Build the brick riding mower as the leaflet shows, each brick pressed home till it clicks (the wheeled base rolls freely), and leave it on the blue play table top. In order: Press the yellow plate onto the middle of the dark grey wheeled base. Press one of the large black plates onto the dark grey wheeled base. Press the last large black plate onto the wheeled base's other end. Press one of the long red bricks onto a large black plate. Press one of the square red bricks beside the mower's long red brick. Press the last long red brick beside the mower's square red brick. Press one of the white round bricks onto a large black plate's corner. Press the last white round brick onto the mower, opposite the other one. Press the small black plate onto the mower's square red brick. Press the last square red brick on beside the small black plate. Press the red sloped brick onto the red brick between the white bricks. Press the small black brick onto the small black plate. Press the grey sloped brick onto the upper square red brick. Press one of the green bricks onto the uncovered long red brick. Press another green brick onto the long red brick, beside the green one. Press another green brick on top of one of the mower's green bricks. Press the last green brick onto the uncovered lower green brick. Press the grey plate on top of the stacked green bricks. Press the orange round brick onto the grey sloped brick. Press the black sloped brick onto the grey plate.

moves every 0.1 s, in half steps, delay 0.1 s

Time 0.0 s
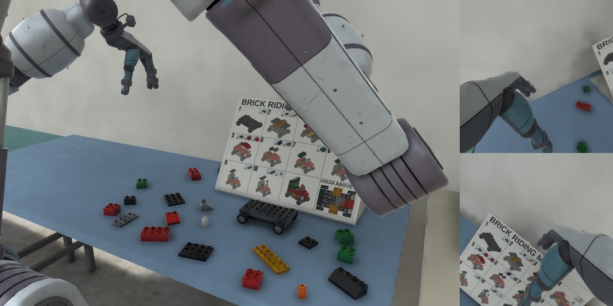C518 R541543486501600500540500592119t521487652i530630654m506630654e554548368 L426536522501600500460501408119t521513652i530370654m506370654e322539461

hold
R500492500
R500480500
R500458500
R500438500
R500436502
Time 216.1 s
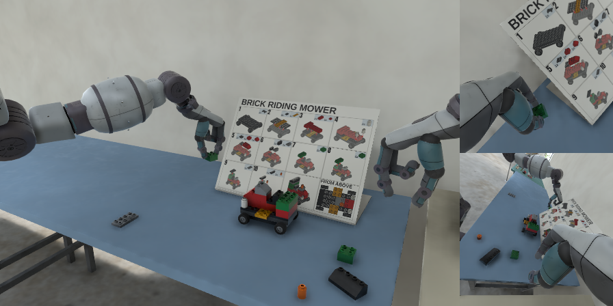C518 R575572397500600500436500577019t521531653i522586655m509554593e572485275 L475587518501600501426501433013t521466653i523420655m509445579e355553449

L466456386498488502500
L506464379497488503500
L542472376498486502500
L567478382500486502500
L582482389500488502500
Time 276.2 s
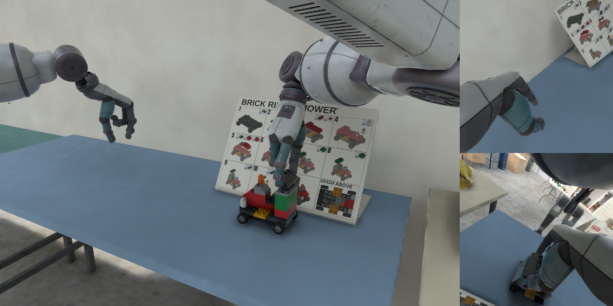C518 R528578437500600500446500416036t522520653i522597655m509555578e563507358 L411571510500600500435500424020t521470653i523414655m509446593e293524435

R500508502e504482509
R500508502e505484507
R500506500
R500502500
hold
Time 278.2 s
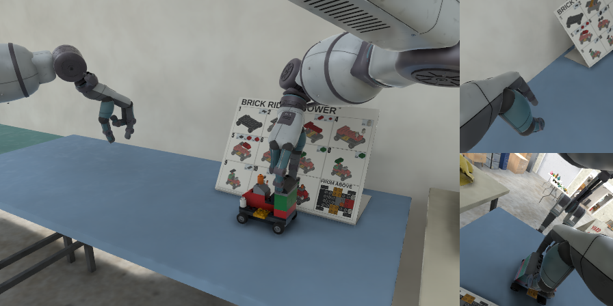C518 R528582438499600500447499415035t521521653i522598654m509555578e564502361 L410571510500600500435500424020t521470653i523414655m509446593e293524435

hold
hold
hold
R502504500
R500502500t502522496i503475496
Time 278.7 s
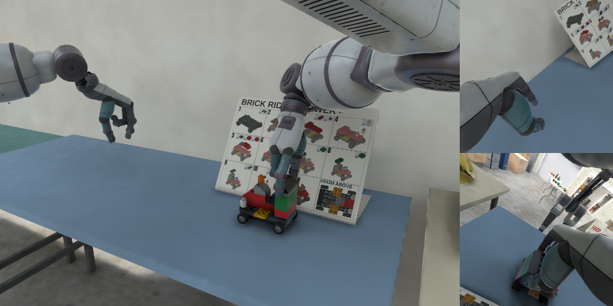C518 R528584438499600499447499415035t521521653i522598654m509555578e564503361 L411571510500600500435500424020t521470653i523414655m509446593e292524435

R500500502t501508499i501492499
R500498500t500501500i500501500
R500496500t500499500
Ri500501500
hold
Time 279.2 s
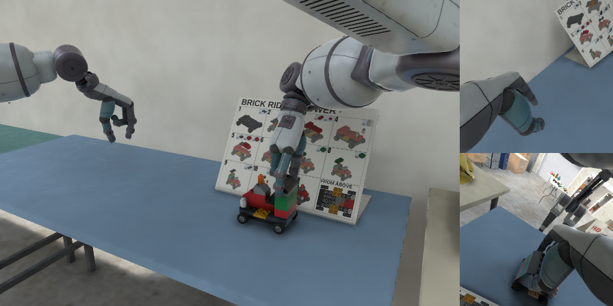C518 R528584438499600500447499415039t521519653i522601654m509555578e564503361 L411571510500600500435500424020t521470653i523414655m509446593e292524436

Rt500498500i500502500
Rt500497500i500503500
hold
R500500500t500497500i500501500m500499505
R500488500i500499500m500498509
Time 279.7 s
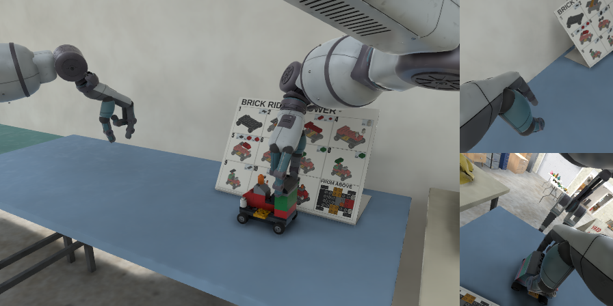C518 R528583438499600500447499416043t522516653i522604654m509555579e564503361 L411571510500600500435500424020t521470653i523414655m509446593e292524435

R500474500t500497500i500499500m500498509
R500452498m500500508
R497436495m500501506e516468493
R492428490e520454492
R487428483e523442491
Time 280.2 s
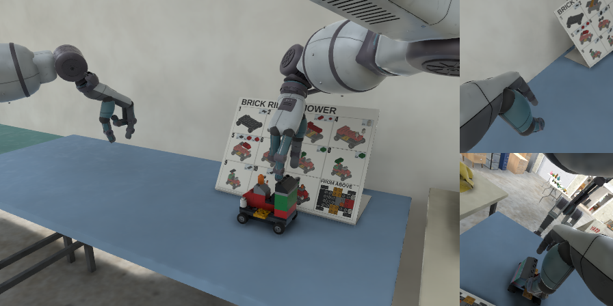C518 R527570437499600500447500415045t522513653i522603654m509554592e567496359 L411571510500600500435500424020t521470653i523414655m509446593e292524436

R483432474e520448484
R478440471e517464479
R479460473
R486476480m500500501
R494486490
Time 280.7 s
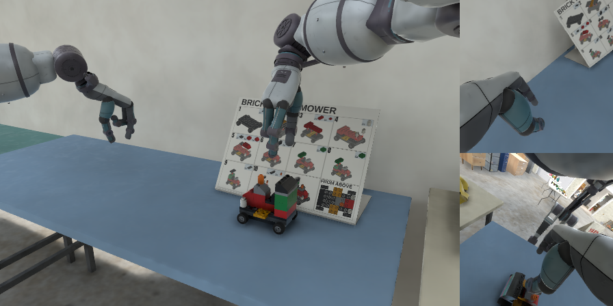C518 R522556430500600500447500415045t522513653i522603654m509554593e571487355 L411571510500600500435500424020t521470653i523414655m509446593e292524435

hold
R500502500
hold
hold
hold
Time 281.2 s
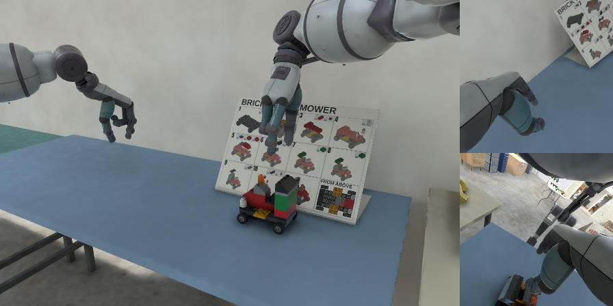C518 R522555429499600500447499415045t522513653i522603654m509554593e572487354 L411571510500600500435500424020t521470653i523414655m509446593e292524436

hold
hold
hold
hold
hold
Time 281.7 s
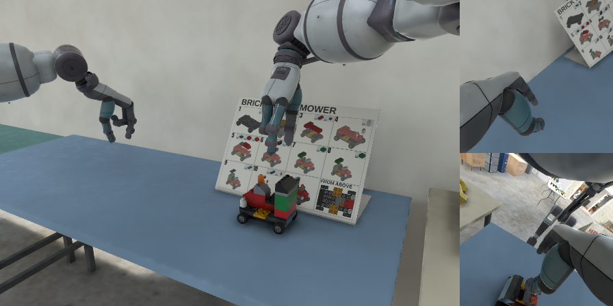C518 R522556429499600500447499415045t522513653i522603654m509554593e571487354 L411571510500600500435500424020t521470653i523414655m509446593e292524436

done
